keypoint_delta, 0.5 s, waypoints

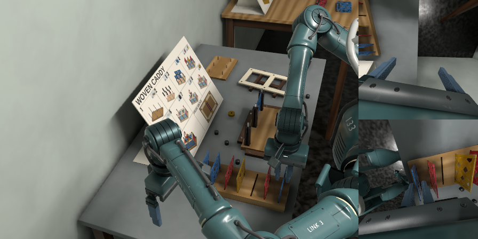R 232 865 768, 1 100 1, -93 0 36, 19. L -73 739 593, 0 100 0, -55 0 -84, 110. Base. Camera 954, -5 63 77, 100 8 0

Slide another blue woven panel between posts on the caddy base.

R500511500501500499501500499 L500500500 B500500500
